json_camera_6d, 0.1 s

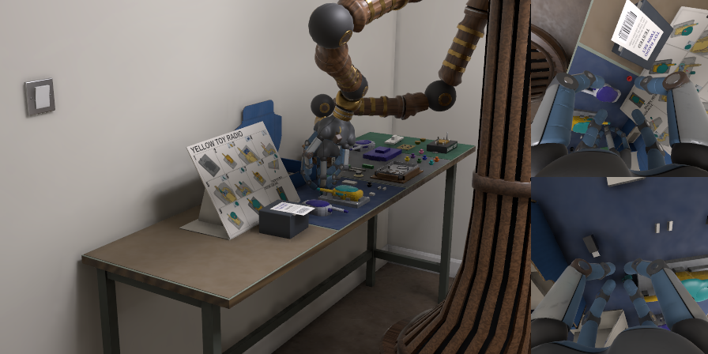R 198 27 2558, 1 96 28, 2 28 -96, 30, tips 0 -24 179, 25 0 179, 0 26 179, -25 0 179. L 170 -22 2242, -33 88 35, -72 0 -69, 80, tips 0 50 179, 50 0 179, 0 -50 179, -50 0 179. Base. Camera 783, -1 -96 -28
{"right": {"position": [0.198, 0.027, 2.558], "rotation": [1.000, -0.012, 0.020, 0.023, 0.277, -0.961], "gripper": 0.030, "thumb": [0.000, -0.024, 0.179], "index": [0.025, 0.000, 0.179], "middle": [0.000, 0.026, 0.179], "ring": [-0.025, 0.000, 0.179]}, "left": {"position": [0.170, -0.022, 2.242], "rotation": [0.610, 0.482, -0.630, -0.720, 0.005, -0.694], "gripper": 0.080, "thumb": [0.000, 0.050, 0.179], "index": [0.050, 0.000, 0.179], "middle": [0.000, -0.050, 0.179], "ring": [-0.050, 0.000, 0.179]}, "base": [0.000, 0.000, 0.000]}

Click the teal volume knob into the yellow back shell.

{"right": {"position": [0.199, 0.029, 2.563], "rotation": [0.988, 0.036, -0.149, -0.153, 0.284, -0.946], "gripper": 0.035, "thumb": [0.000, -0.024, 0.179], "index": [0.025, 0.000, 0.179], "middle": [-0.001, 0.030, 0.181], "ring": [-0.025, 0.001, 0.179]}, "left": {"position": [0.169, -0.022, 2.242], "rotation": [0.610, 0.481, -0.630, -0.720, 0.005, -0.694], "gripper": 0.079, "thumb": [0.000, 0.049, 0.179], "index": [0.049, 0.001, 0.179], "middle": [0.000, -0.049, 0.179], "ring": [-0.050, 0.000, 0.179]}, "base": [0.000, 0.000, 0.000]}
